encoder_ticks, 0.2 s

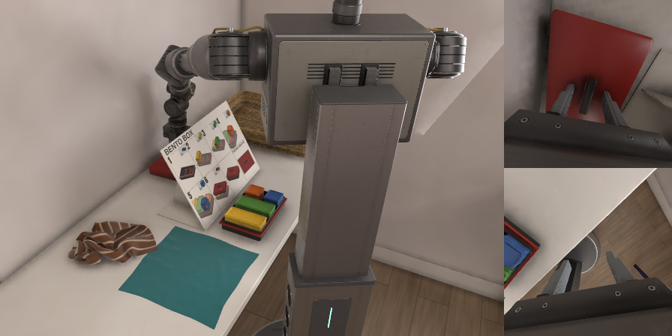R joints 69 3 -121 106 -65 -29 -16, 315 -58 91, 0 0 -100, 48 -88 0, 66. L joints 69 28 -126 41 -44 18 -89, 579 440 49, 0 0 -100, -44 -90 0, 50. Torso joints 933. Base. Camera -969 303 977, 84 -8 -54, -8 -100 2
2833,2077,677,3259,1305,1721,1870,66,2837,2369,615,2512,1546,2257,1031,50,933,0,0,2048

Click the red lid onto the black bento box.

2833,2078,677,3259,1305,1721,1870,66,2837,2369,615,2512,1546,2256,1031,50,933,0,0,2048
